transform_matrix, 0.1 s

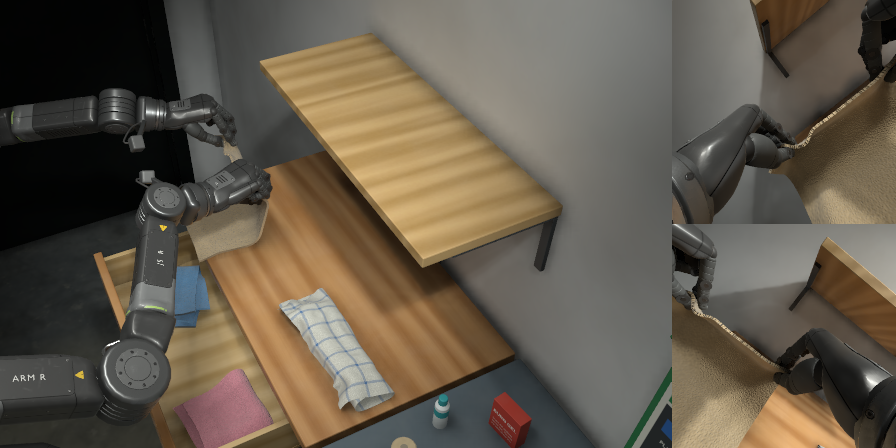R 682 83 888, 60 16 -79, 76 19 62, 0, tips 15 36 125, 24 51 126, 7 51 126, -10 43 56, -22 42 51. L 691 270 887, 60 -14 -79, -77 19 -61, 0, tips 16 -37 125, 24 -51 126, 2 -48 126, -10 -43 56, -22 -42 51. Base. Camera 348 -911 1771, 32 66 -68, 89 -45 -1
right matrix: -0.249 0.763 0.596 0.682 0.968 0.194 0.156 0.083 0.004 0.616 -0.788 0.888; gripper: 0.000; thumb: 0.015 0.036 0.125; index: 0.024 0.051 0.126; middle: 0.007 0.051 0.126; ring: -0.010 0.043 0.056; little: -0.022 0.042 0.051
left matrix: -0.235 -0.768 0.596 0.691 -0.972 0.187 -0.142 0.270 -0.003 -0.613 -0.790 0.887; gripper: 0.000; thumb: 0.016 -0.037 0.125; index: 0.024 -0.051 0.126; middle: 0.002 -0.048 0.126; ring: -0.010 -0.043 0.056; little: -0.022 -0.042 0.051
base: 0.000 0.000 0.000

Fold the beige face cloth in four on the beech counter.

right matrix: -0.249 0.749 0.614 0.668 0.968 0.190 0.161 0.084 0.005 0.634 -0.773 0.890; thumb: 0.017 0.057 0.117; index: 0.021 0.040 0.121; middle: 0.006 0.041 0.120; ring: -0.011 0.042 0.056; little: -0.021 0.042 0.051
left matrix: -0.235 -0.751 0.617 0.677 -0.972 0.184 -0.146 0.270 -0.004 -0.634 -0.774 0.889; thumb: 0.017 -0.058 0.118; index: 0.022 -0.041 0.122; middle: 0.005 -0.039 0.120; ring: -0.010 -0.042 0.056; little: -0.021 -0.041 0.051
